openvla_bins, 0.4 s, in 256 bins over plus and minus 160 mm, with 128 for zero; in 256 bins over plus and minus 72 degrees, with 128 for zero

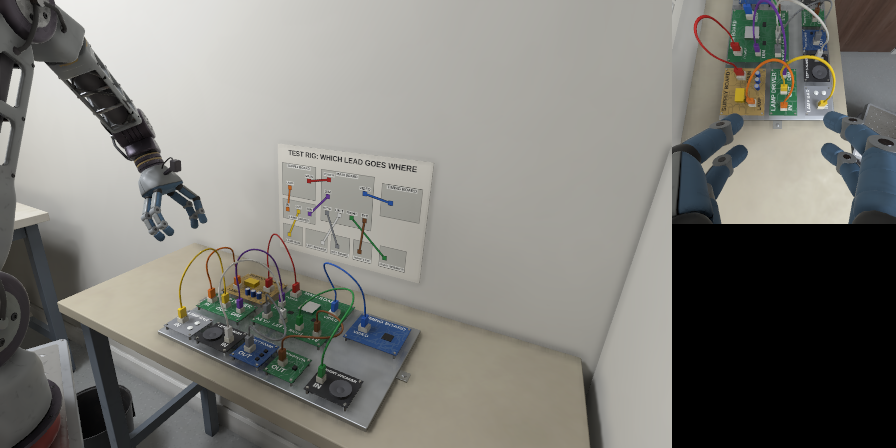R -364 6 895, 43 90 6, -45 27 -85, 80, tips 19 -48 147, 18 48 147, -18 48 147, -18 -48 147. Base. Camera 531, 3 -94 -35

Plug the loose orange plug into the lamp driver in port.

130 79 110 128 128 128 162 128 128 128 128 128 128 128 128 128 128 128 128 128 128 128
